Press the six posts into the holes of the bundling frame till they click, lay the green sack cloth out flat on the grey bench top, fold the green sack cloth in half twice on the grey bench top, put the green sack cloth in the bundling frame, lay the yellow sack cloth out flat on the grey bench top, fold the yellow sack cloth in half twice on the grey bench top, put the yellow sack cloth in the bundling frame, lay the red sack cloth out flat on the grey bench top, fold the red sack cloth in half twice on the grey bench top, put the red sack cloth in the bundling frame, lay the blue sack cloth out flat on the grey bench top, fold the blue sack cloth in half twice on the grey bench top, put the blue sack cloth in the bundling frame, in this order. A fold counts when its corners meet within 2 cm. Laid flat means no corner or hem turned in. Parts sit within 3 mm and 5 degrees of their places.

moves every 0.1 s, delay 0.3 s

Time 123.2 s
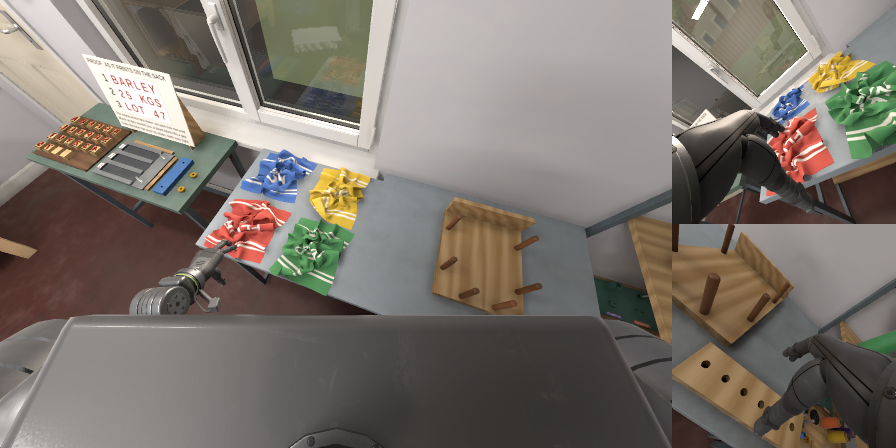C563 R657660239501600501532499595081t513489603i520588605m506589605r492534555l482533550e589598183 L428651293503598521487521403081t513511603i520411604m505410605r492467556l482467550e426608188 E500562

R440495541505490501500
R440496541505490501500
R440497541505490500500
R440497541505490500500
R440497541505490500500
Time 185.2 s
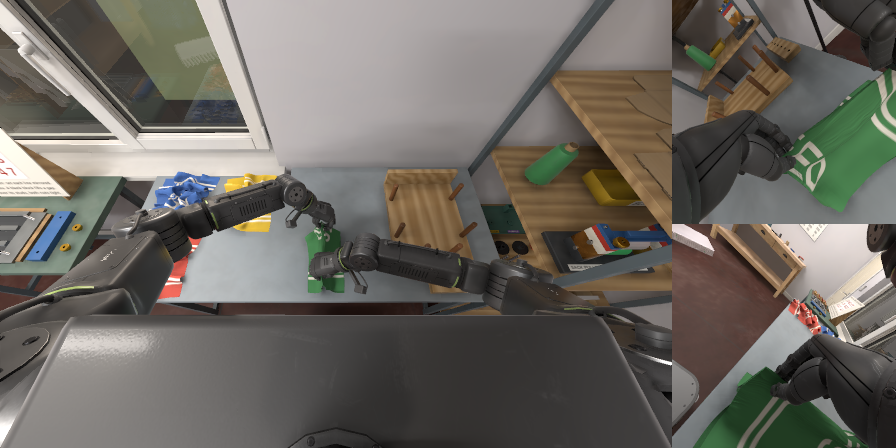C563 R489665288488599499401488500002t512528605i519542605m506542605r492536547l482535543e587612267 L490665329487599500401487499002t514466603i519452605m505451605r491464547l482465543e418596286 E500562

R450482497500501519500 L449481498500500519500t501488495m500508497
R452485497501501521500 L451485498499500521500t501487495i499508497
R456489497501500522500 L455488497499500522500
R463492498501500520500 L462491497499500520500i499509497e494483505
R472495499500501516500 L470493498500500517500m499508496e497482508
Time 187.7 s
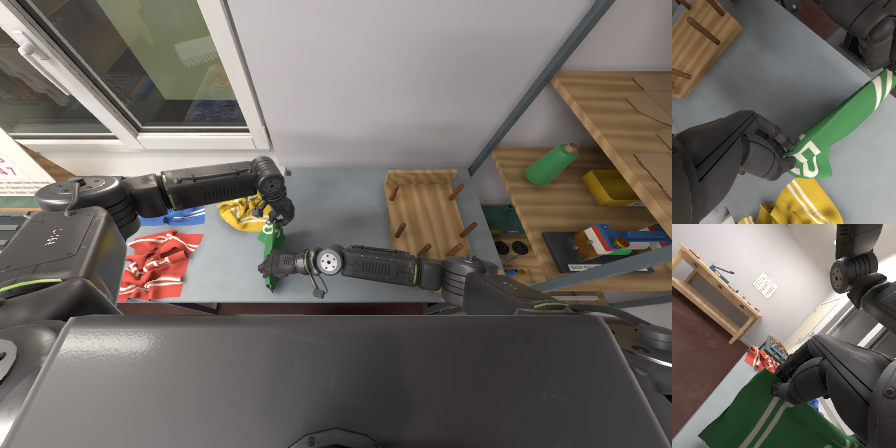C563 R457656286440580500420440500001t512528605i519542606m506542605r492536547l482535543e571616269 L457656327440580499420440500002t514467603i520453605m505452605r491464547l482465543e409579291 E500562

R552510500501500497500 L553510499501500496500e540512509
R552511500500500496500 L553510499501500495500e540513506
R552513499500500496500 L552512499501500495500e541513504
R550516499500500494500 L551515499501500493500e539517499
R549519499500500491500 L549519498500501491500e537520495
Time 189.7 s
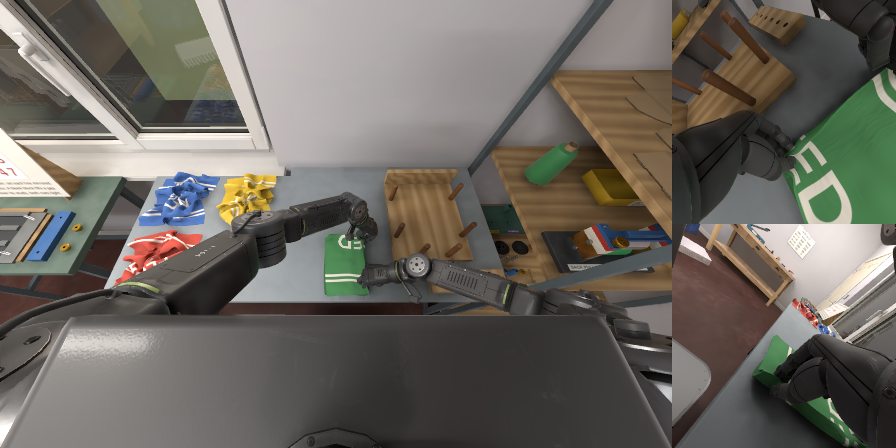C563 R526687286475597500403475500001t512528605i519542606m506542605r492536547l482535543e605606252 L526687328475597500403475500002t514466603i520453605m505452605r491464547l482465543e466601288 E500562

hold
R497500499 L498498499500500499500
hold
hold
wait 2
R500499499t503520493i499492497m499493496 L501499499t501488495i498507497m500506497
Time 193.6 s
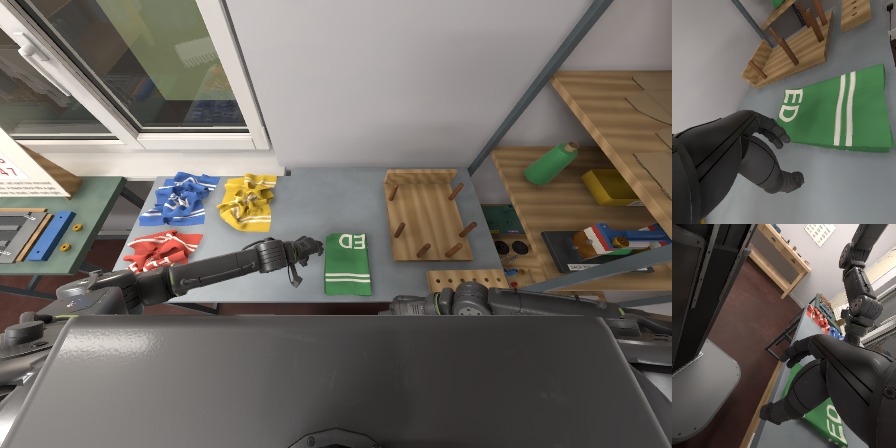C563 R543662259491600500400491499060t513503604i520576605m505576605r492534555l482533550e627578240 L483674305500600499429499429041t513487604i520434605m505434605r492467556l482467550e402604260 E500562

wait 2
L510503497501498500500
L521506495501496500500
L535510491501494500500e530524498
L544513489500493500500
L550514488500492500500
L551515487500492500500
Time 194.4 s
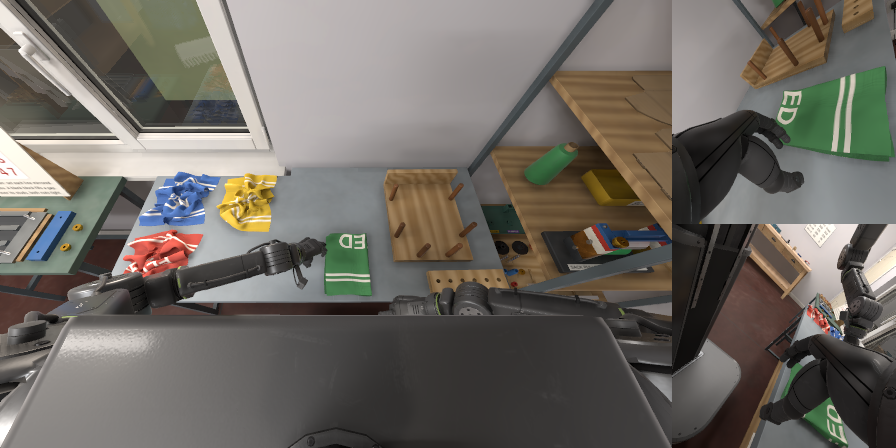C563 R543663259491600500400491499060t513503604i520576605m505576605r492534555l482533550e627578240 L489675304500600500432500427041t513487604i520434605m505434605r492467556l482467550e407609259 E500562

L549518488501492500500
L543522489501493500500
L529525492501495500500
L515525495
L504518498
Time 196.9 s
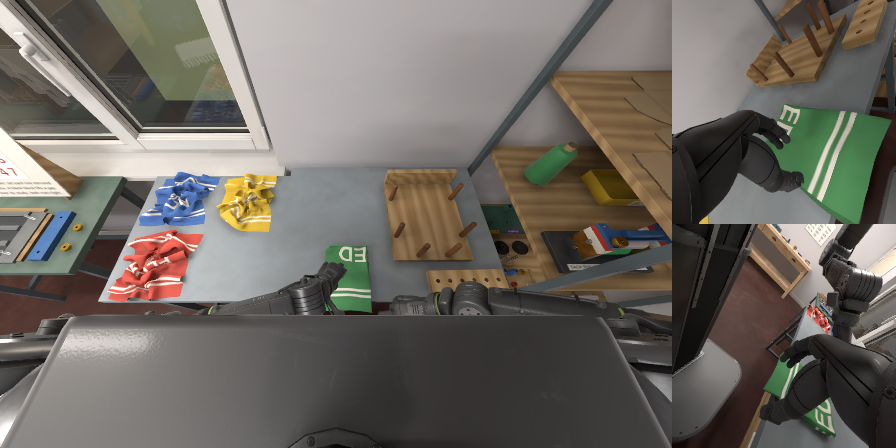C563 R543663259491600500400491499060t513503604i520576605m505576605r492534555l482533550e627579240 L500669285500600501451501413041t513487605i520434605m505434605r492467556l482467550e416619244 E500562

hold
hold
hold
hold
L499501499
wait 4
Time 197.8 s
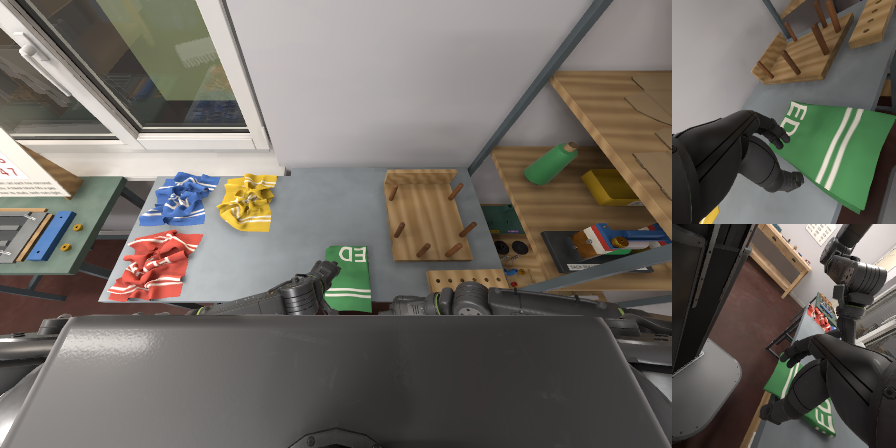C563 R543663259491600500400491499060t513503604i520576605m505576605r492534555l482533550e626579240 L498668285500600501452500412041t512487605i520434605m505434605r492467556l482467550e414618244 E500562

L500499500
L501498501499499499500
L502495504498499497500e503503493
L502491507498499495500e505505486
L501487512497499493500e507507478
L498485516497498491500e509507472
L491483520498497490500e511507465
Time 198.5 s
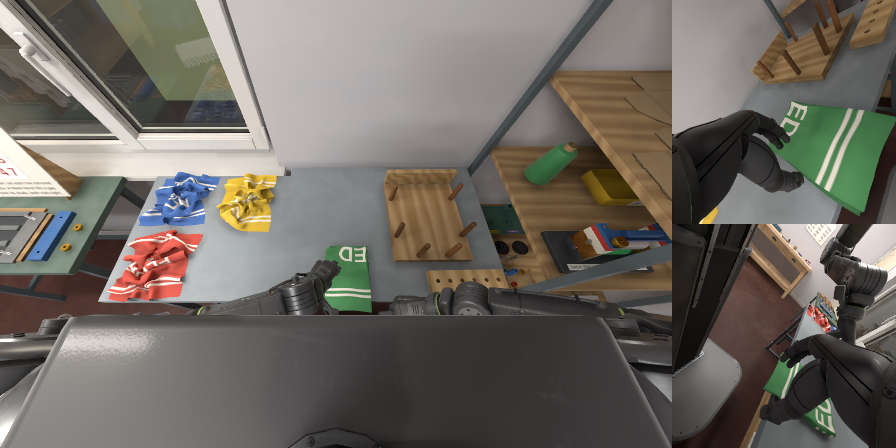C563 R543663259491600500400491499060t513503604i520576605m505576605r492534555l482533550e626578240 L498667286501600499453500412041t512487605i520434605m505434605r492467556l482467550e414619242 E500562

L481483523499495489500e512505459
L468484525501493489500e513503453
L454486524503491490500e514500448
L438489521506489493500e514496445
L424491515508488497500e513492444
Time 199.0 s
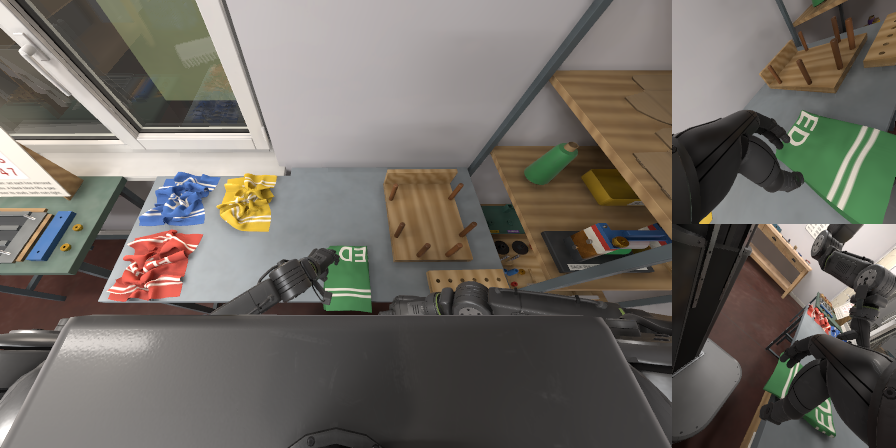C563 R543662259491600500400491499060t513503604i520576605m505576605r492534555l482533550e626578240 L497661293513599495455502411041t512487605i520434605m505434605r492467556l482467550e418621232 E500562

L413494507509486501500e513488444
L407495498509486504500e513485446
L406496490509486508500e513483449
L410495483508487510500e512481455
L419493479506489512500e511482461
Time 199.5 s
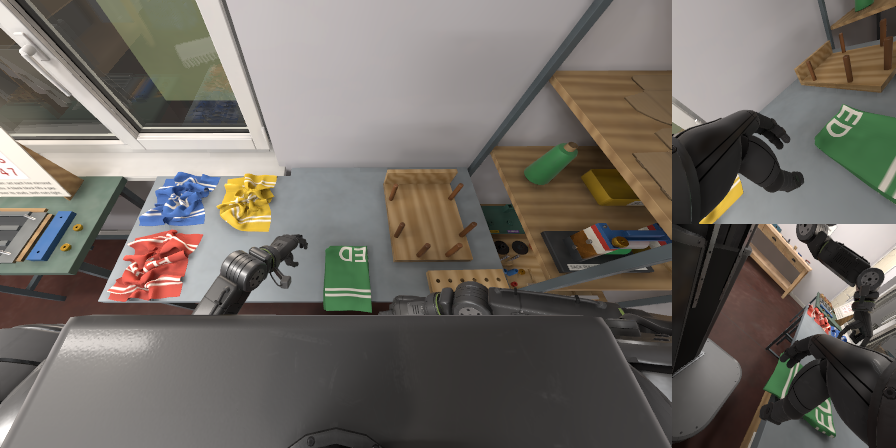C563 R543663259491600500400491499060t513503604i520576605m505576605r492534555l482533550e626578240 L468656302523597507471514405041t512487605i520434605m505434605r492467556l482467550e423617206 E500562

L432493479505491512500e510484469
L448494482503493510500e508487477
L467496488502495507500e506492486
L483497493e504496493
hold
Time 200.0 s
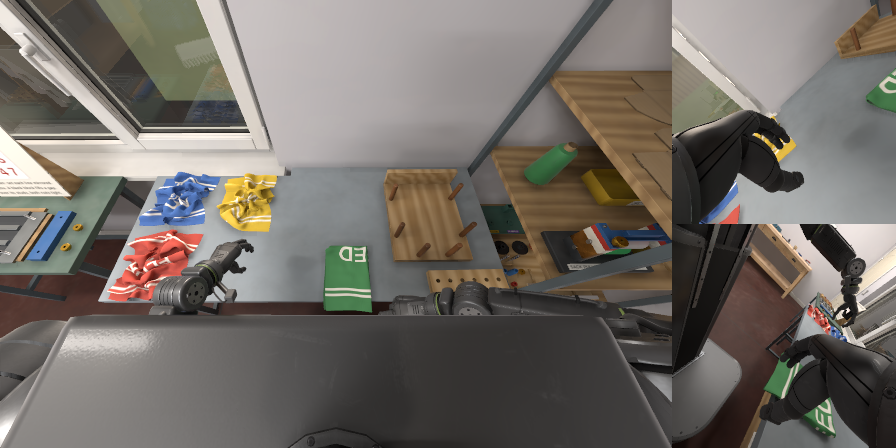C563 R543663259491600500400491499060t513503604i520576605m505576605r492534555l482533550e627578240 L434653295508598519484520403041t512487605i520434605m505434605r492467556l482467550e427610190 E500562

hold
hold
hold
hold
hold
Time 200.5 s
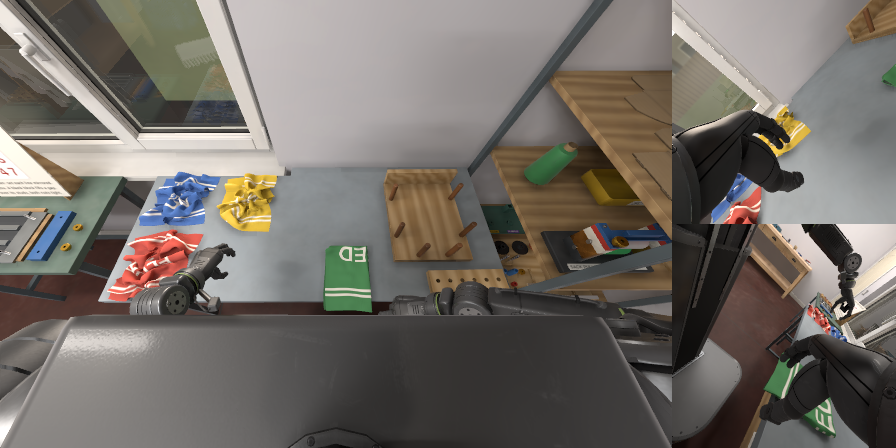C563 R543663259492600500400492499060t513503604i520576605m505576605r492534555l482533550e627578240 L427652293503598520487521403041t512487605i520434605m505434605r492467556l482467550e427609188 E500562

L500501501
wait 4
R499502499501499500500
R499508497503495498500
R497517493507489496500
R496527490512482493500
R493536488517475490500
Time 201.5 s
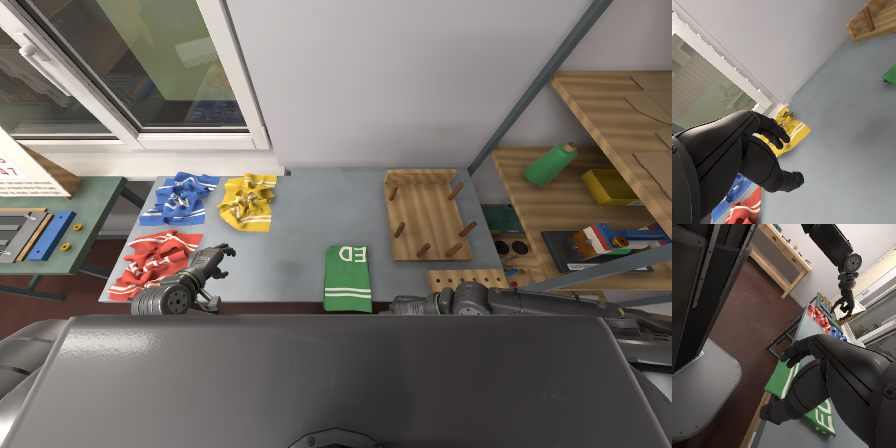C563 R543663259492600501400492498060t513503604i520576605m505576605r492534555l482533550e626579240 L428653293503598520487521403041t512487605i520434605m505434605r492467556l482467550e428609189 E500562

R491543487521469487500e480539491
R488547487525465484500e473545485
R484548488529463482500e467549479
R479546490532463480500e461549475
R473539493534463478500e456548470
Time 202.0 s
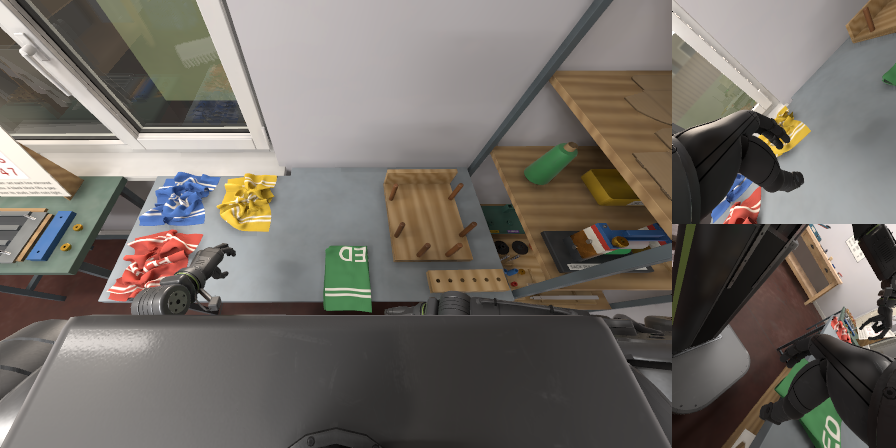C563 R541677255501598520406507467060t513503604i520576605m505576605r492534555l482533550e620592238 L428653293503598520487521403041t512487605i520434605m505434605r492467556l482467550e427609188 E500562

R468530495535465476500e451544465
R465518497535468475500e447539461
R462506498534472474500e446532459
R462495498533477474500e446525459
R463486498530481476500e448519460
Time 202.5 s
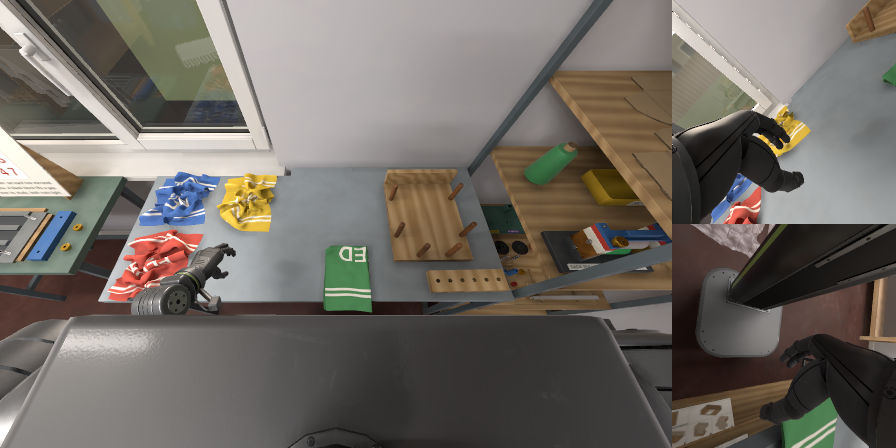C563 R532693253505576564442555439060t513503604i520576605m505576605r492534555l482533550e601612226 L428653293503598520487521403041t512487605i520434605m505434605r492467556l482467550e428609189 E500562

R466480497527485478500e453512464
R471478497522489481500e459508469 L501499500
R476479497518493484500e466504475
R483482498513495488500e475502482
R489488499508497493500e484500489
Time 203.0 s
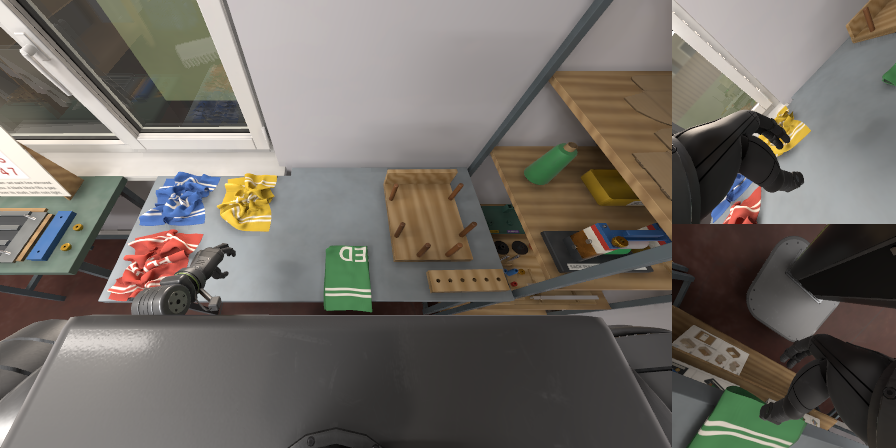C563 R517689254501540592485591460060t513503604i520576605m505576605r492534555l482533550e581620211 L428653293503598520487521403041t512487605i520434605m505434605r492467556l482467550e428609189 E500562

R495494500504499497500
hold
hold
R501500500
hold
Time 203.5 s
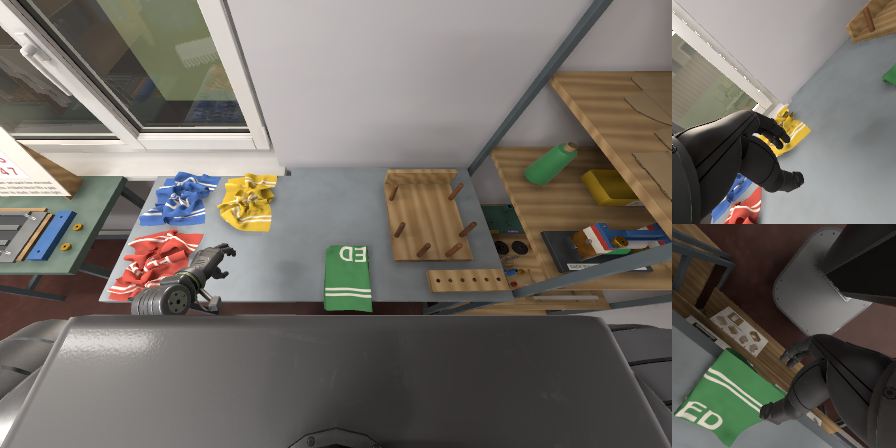C563 R511683253500526597500597474060t513503604i520576605m505576605r492534555l482533550e574620206 L428653293503598520487521403041t512487605i520434605m505434605r492467556l482467550e428609189 E500562

hold
hold
R501500501
R501500502
hold
hold
R501500501
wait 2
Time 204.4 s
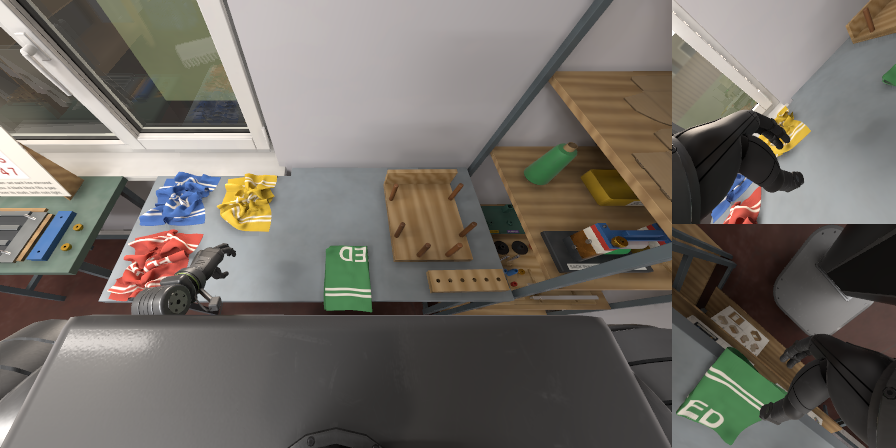C563 R511683253500526597500597474060t513503604i520576605m505576605r492534555l482533550e574620206 L428653293503598520487521403041t512487605i520434605m505434605r492467556l482467550e428609189 E500562

R501511504
R501522508
R500531516
R500532524
R500524533
R501514540
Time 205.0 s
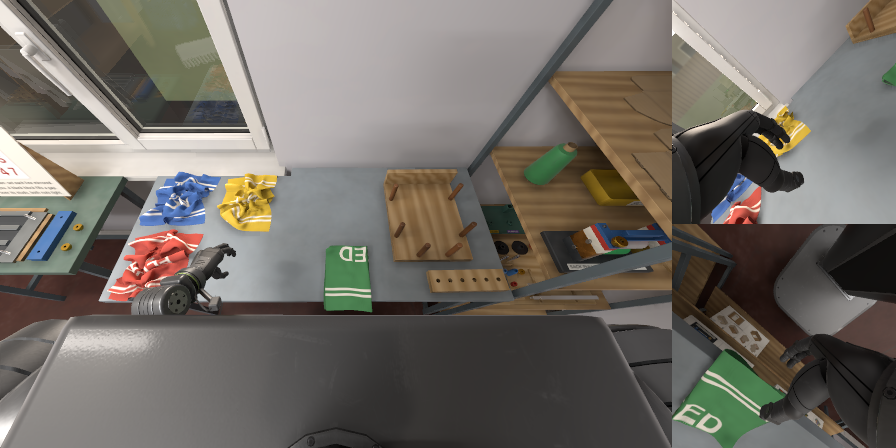C563 R511689256500525597500597475060t513503604i520576605m505576605r492534555l482533550e573622209 L428653293503598520487521403041t512487605i520434605m505434605r492467556l482467550e428609189 E500562

R501505540
R500501534
R500500522
hold
hold
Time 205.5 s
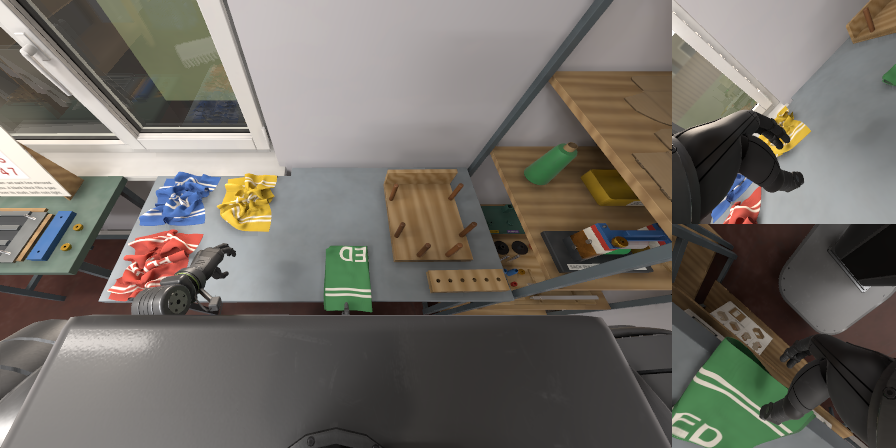C563 R511695270500526597500597474060t513503604i520576605m505576605r492534555l482533550e569625217 L428653293503598520487521403041t512487605i520434605m505434605r492467556l482467550e428609189 E500562

R501500501
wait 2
R501499500t500505500i500494500m500495500
hold
R500498499t500505500i500494500m500495500
R500498499t500505500i500495500m500495500
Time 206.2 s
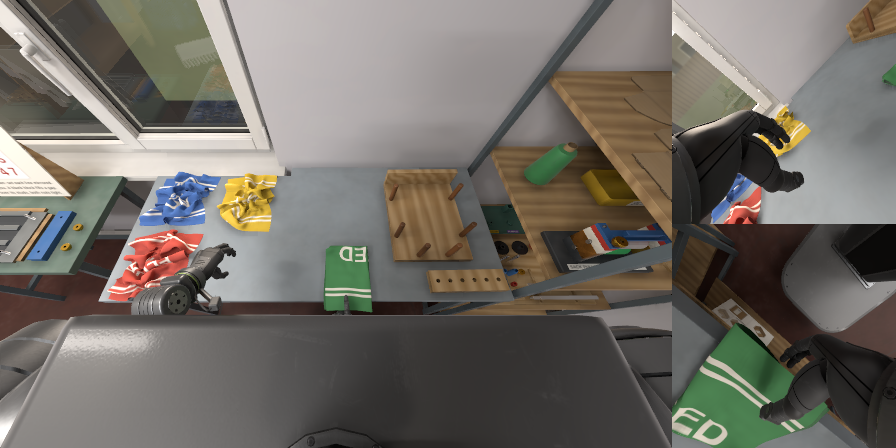C563 R511695273500526597500597474060t513503604i520575605m505575605r492534555l482533550e569625218 L428653293503598520487521403041t512487605i520434605m505434605r492467556l482467550e428609189 E500562

R500498499t500505500i500495500m500495500
R501498499t500505500i500495500m500495500
R501498499t500504500i500495500m500495500
Rt500504500i500495500m500495500
R500498499t500504500i500495500m500495500
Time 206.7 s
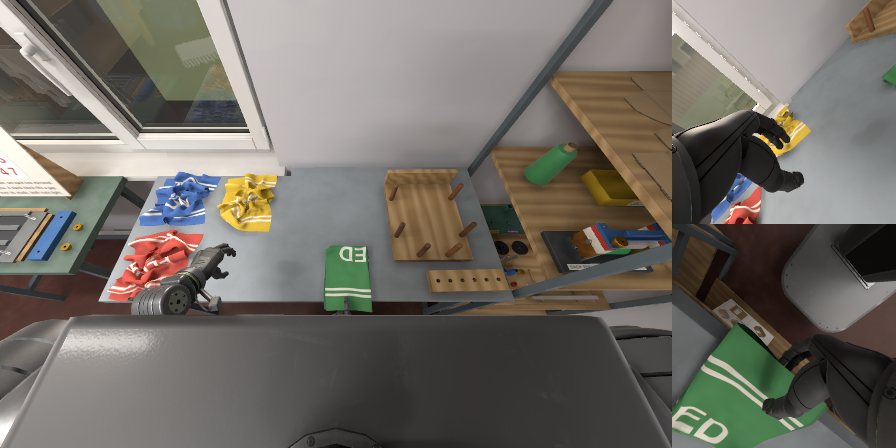C563 R511695273500526597500597474045t513510604i520567605m505568605r492534555l482533550e569625218 L428653293503598520487521403041t512487605i520434605m505434605r492467556l482467550e428609189 E500562

R500498499t500504500i500495500m500495500
R500498499t500504500i500496500m500495500
R500498499t500504500i500495500m500495500
Rt500504500i500495500m500495500
R501498500t500504500i500495500m500495500
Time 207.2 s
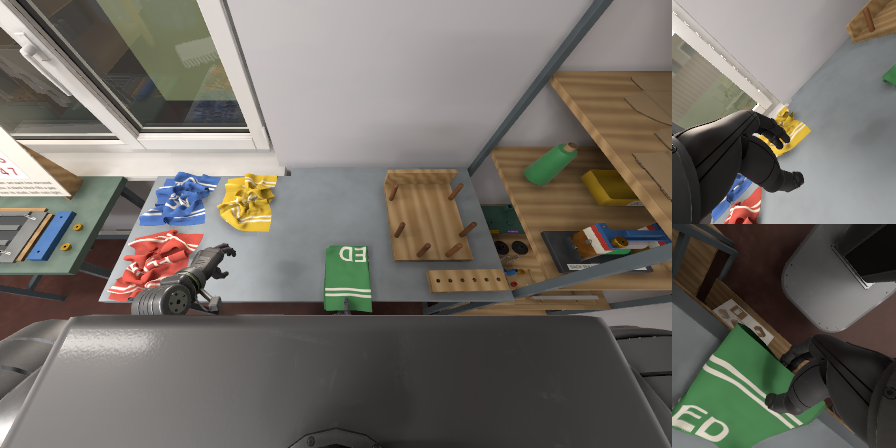C563 R511694273500526597500597474030t513517604i520558605m505559605r492534555l482533550e570625218 L428653293503598520487521403041t512487605i520434605m505434605r492467556l482467550e428609189 E500562

R501498500t500505500i500495500m500495500
R501498499t500505500i500495500m500495500
R500498499t500505500i500495500m500495500
R500498499t500505500i500495500m500494500
R500498500t499505500i500495500m500494500
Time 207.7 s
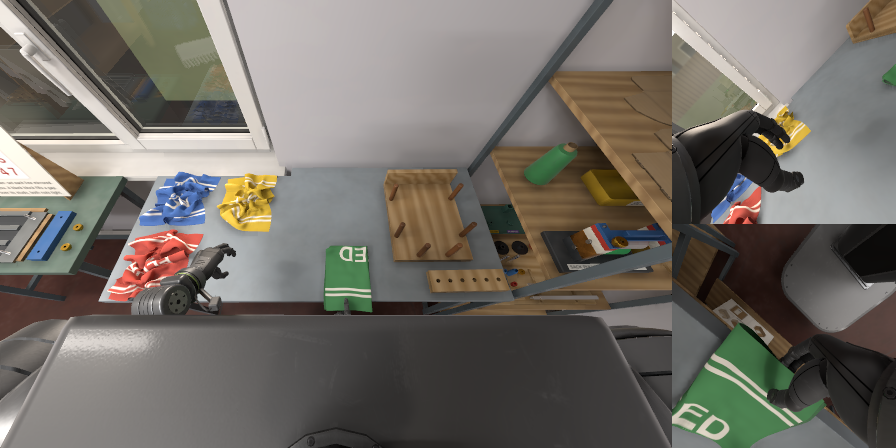C563 R511693272500526597500597474016t513523605i520551605m505552605r492534555l482533550e570625217 L428653293503598520487521403041t512487605i520434605m505434605r492467556l482467550e428609189 E500562

R501498500t499505500i500495500m500494500
R501498500t500505500i500494500m500494500
Rt500506500i499494499m500494500
Rt500508499i499494498m500494499
Rt500510497i498495498m499495497
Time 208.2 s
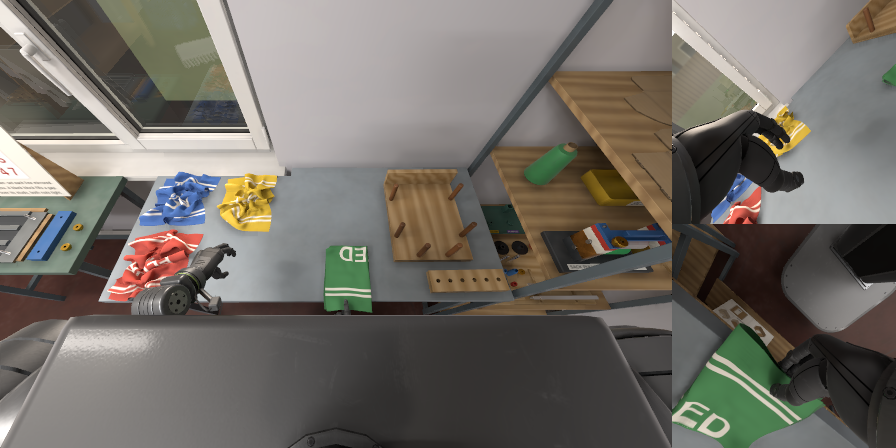C563 R511692272500526597500597474004t513528605i521544606m505544606r492534555l482533550e571624217 L428653293503598520487521403041t512487605i520434605m505434605r492467556l482467550e428609189 E500562

Rt501518494i497492497m499491495r500500498l500500498
Rt502524491i496489496m498488493
Rt502525491i496488495m498487493r500500497
Rm497488493l501500498
Rr500500498
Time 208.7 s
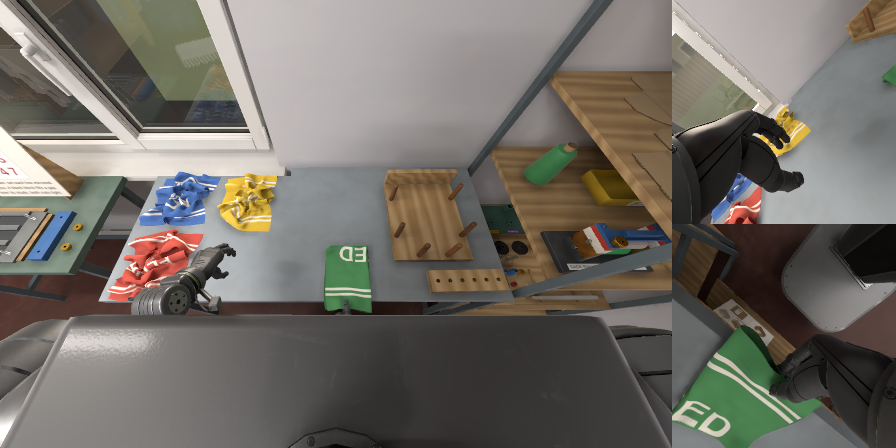C563 R511692272500526597500597474002t513528606i521542605m507542607r492534554l482533548e571624217 L428653293503598520487521403041t512487605i520434605m505434605r492467556l482467550e428609189 E500562

Ri495490496r500500498l500500498
R500500500r500500498l500500498
R500499501r500500498
R502490505r500500498l500500498
R506478511r500500498
R509463518l500501499
R512454524r500501499l500501499
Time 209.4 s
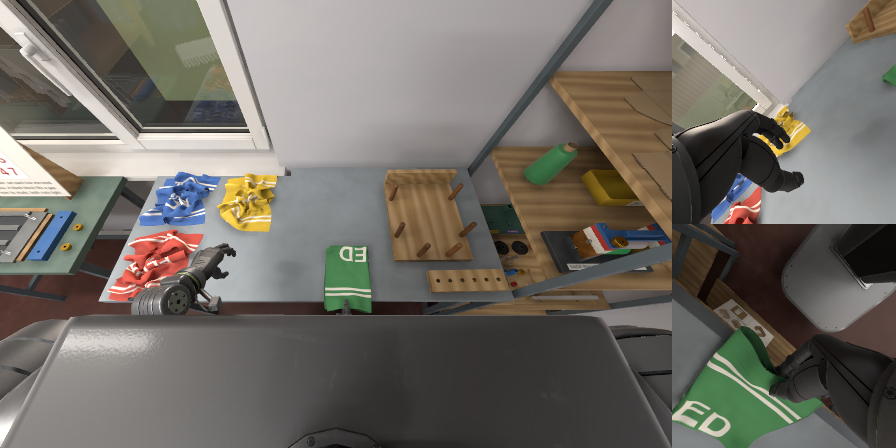C563 R511692272500526597500597474001t513528606i522540605m505542607r492534550l482533545e571624217 L428653293503598520487521403041t512487605i520434605m505434605r492467556l482467550e428609189 E500562

R513449530e515496498
R513449535l500501499e507496491
R514452540502500499500r499501499e499498489 L500500500
R514455544504500499500e495500494
R515458547505500499500e493503501
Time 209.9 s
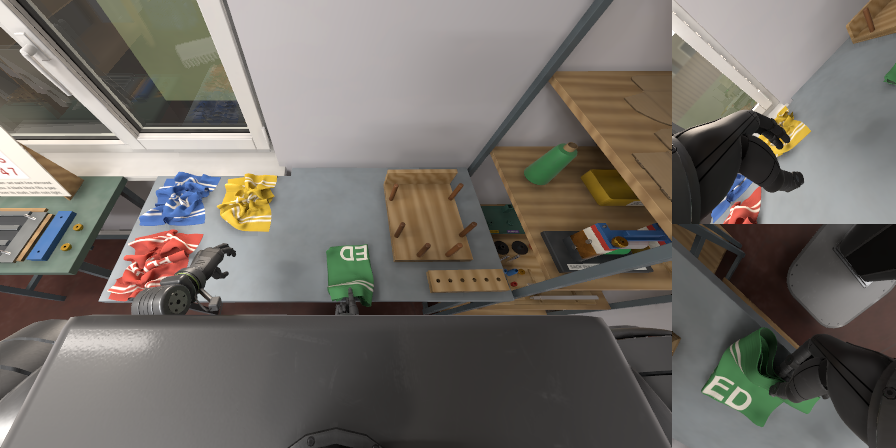C563 R514678279499527596500596473001t513528606i522540605m505542607r492534548l482534543e577623218 L428653293503598520487521403041t512487605i520434605m505434605r492467556l482467550e428609189 E500562

R515460548505500500500r500501499e490504505
R515461549505500500500e485506506
R515461549505500500500e486506513
R516460547505501500500
R518459545505501500500
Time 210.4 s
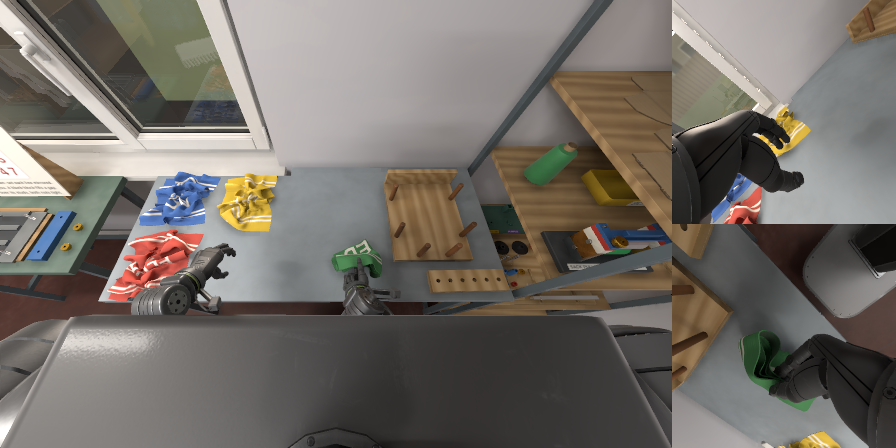C563 R520657300499523597500597477001t513527606i522540605m505542607r491536547l482535543e574624217 L428653293503598520487521403041t512487605i520434605m505434605r492467556l482467550e428609189 E500562

R521458543505501500500
R524457540506502500500
R527457538506502500500
R529458536506502499500e508499531
R533462537505503499500e509497531
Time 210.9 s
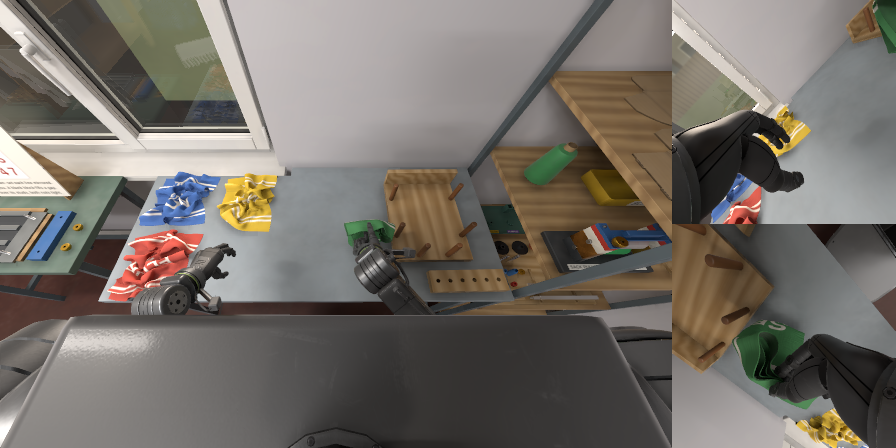C563 R528640319500516599500599484001t513527606i522540605m505542607r492536547l482535543e574625229 L428653293503598520487521403041t512487605i520434605m505434605r492467556l482467550e428609188 E500562

R536467539505504500500e510495530
R539475541504505500500e517491532
R542481542504505500500e520489532
R544486543503506500500e519488530
R543488542503506500500e516488527
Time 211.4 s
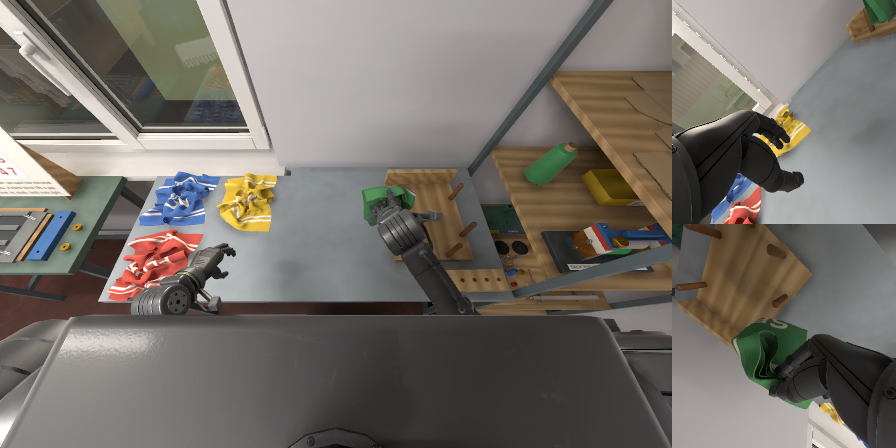C563 R541624335504509600500600491001t513527606i522540605m505542607r492536547l482535543e578624242 L428653293503598520487521403041t512487605i520434605m505434605r492467556l482467550e428609188 E500562

R532492530e510491519
R517495516
R506498504
hold
hold
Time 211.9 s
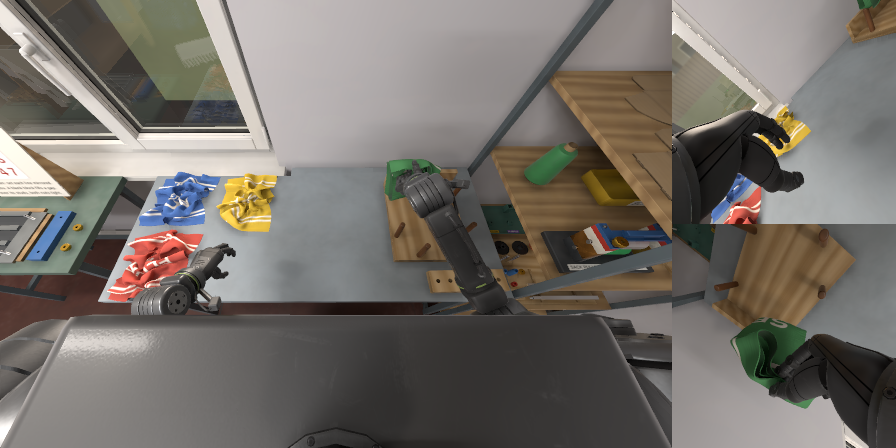C563 R557619352511505599499600495001t513527606i522540605m505542607r492536547l482535543e584620251 L428653293503598520487521403041t512487605i520434605m505434605r492467556l482467550e428609188 E500562

hold
hold
hold
hold
R500499498
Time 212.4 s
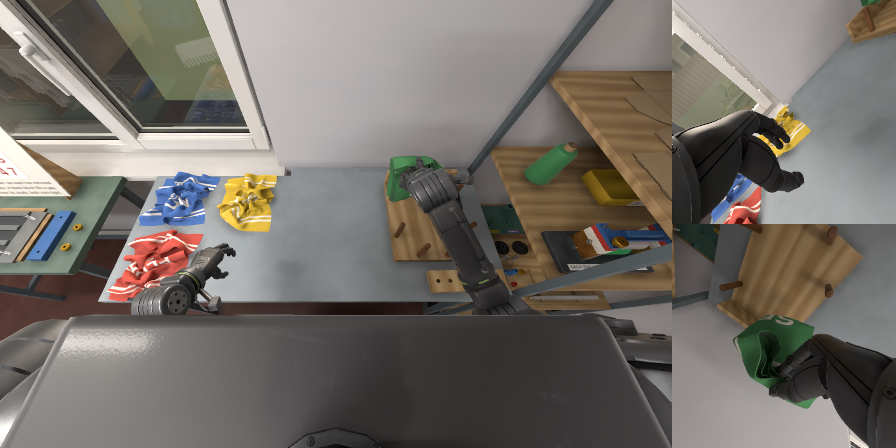C563 R558618352511505599500600495001t513527606i522540605m505542607r492536547l482535543e584620252 L428653293503598520487521403041t512487605i520434605m505434605r492467556l482467550e428609188 E500562

hold
hold
hold
hold
R514498514501502500500
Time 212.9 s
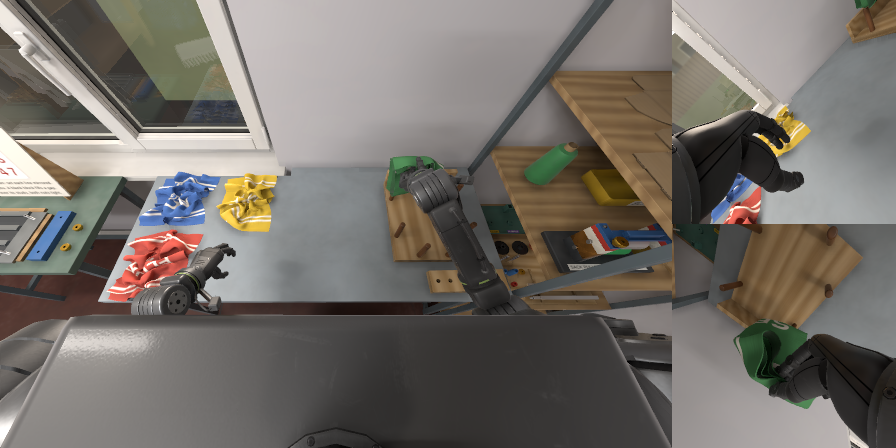C563 R558618352511505599500600495001t513527606i522540605m505542607r492536547l482535543e584620251 L428653293503598520487521403041t512487605i520434605m505434605r492467556l482467550e428609188 E500562

R528497528501505500500
R539500540501507500500
R542506543500509500500e500490527
R541516543499510500500e495492527
R537524539498510501500e491493526
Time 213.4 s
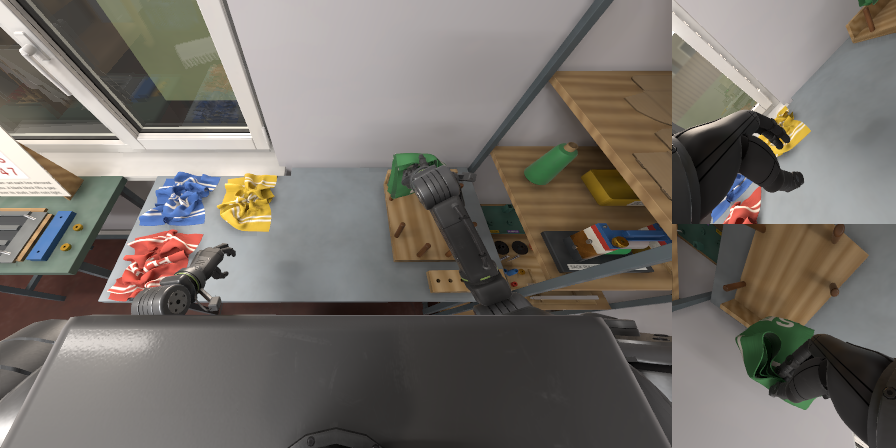C563 R563618358515504599500600496001t513527606i522540605m505542607r492536547l482535543e586618256 L428653293503598520487521403041t512487605i520434605m505434605r492467556l482467550e428609188 E500562

R530534531497508501500
R523541522
R514547511498502500500
R508548502498499501500
R506547491495495501500
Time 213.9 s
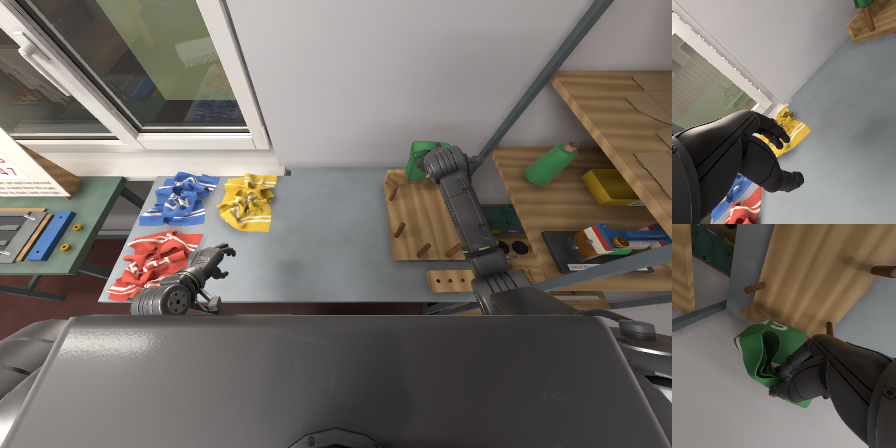C563 R579627374527507596498600494002t513527606i522540605m505542607r492536547l482535543e583615265 L428653293503598520487521403041t512487605i520434605m505434605r492467556l482467550e428609188 E500562

R506544483492493502500e508503486
R509540475490491502500
R510536470489491503500
R510532467487491502500
R509530465485491502500e529490484
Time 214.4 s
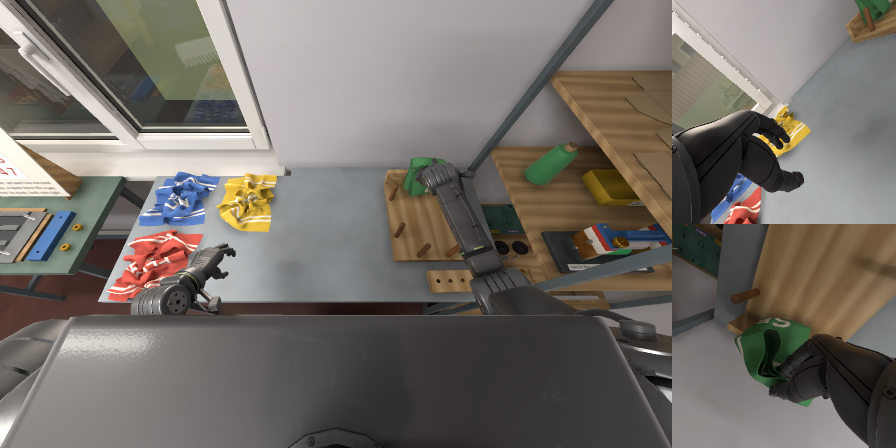C563 R583645374524512596498599489002t513527606i522540605m505542607r492536547l482535543e584615263 L428653293503598520487521403041t512487605i520434605m505434605r492467556l482467550e428609188 E500562

R508529463484491502500e529488486
R508528461484492502500e527487486
R507527462483493502500e526486490
R506526463482493501500e522486495
R504526466481494501500
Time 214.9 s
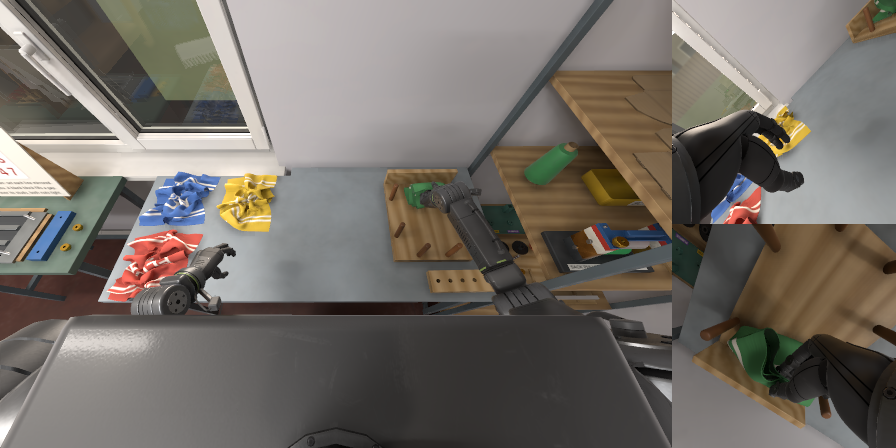C563 R586661359510532594497595468002t513527606i522540605m505542607r492536547l482535543e596612254 L428653293503598520487521403041t512487605i520434605m505434605r492467556l482467550e428609188 E500562

R503525468481495501500
R502524470481496501500
R501523472481497500500e503495506
R501519477483498500500e504493511
R500515483485499500500e504491514
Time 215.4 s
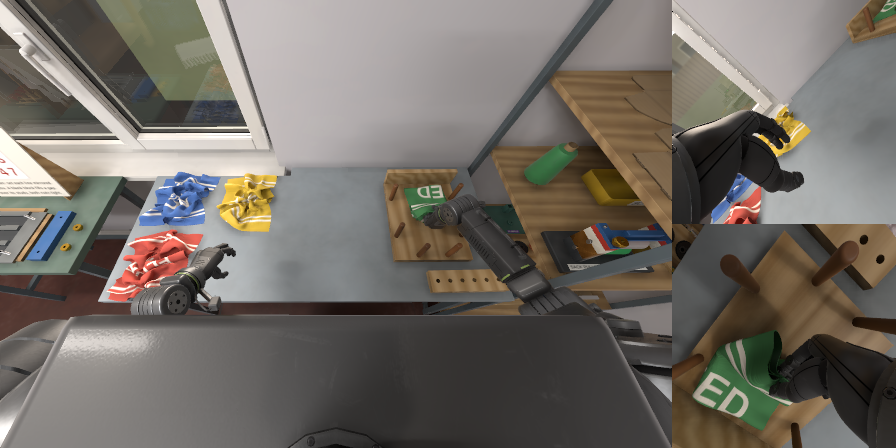C563 R588673344501555583500583445001t513527606i522540605m505542607r492536547l482535543e602609253 L428653293503598520487521403041t512487605i520434605m505434605r492467556l482467550e428609188 E500562

R500508490490499500500
hold
R500500498498500500500
hold
hold
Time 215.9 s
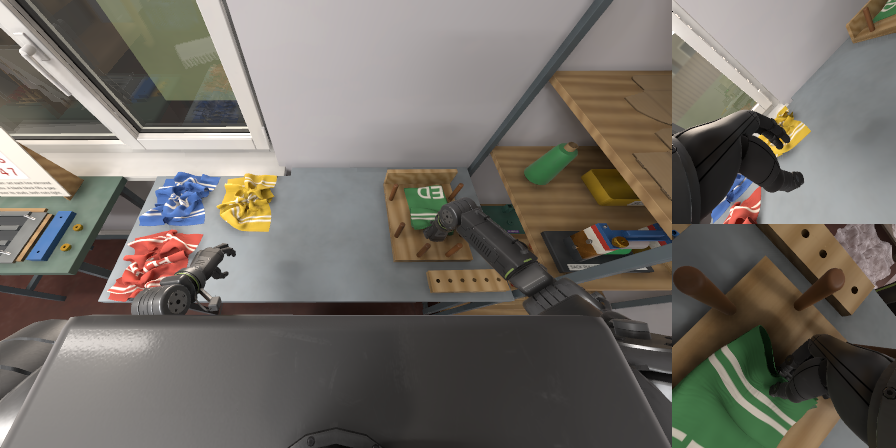C563 R588680336499571571501571429001t513528606i522540605m505542607r492536547l482535543e603606256 L428653293503598520487521403041t512487605i520434605m505434605r492467556l482467550e428609188 E500562

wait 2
Rt502525491i495491496
Rt501515494i497499499m500496496r500500501l500500501
Rt500499498i499512501m500510498r500499503l500499502
R500499499t500489499i500520501m500516500r500498507l500499505
Rt500487499i500519499m499519499r500499505
Ri499514499
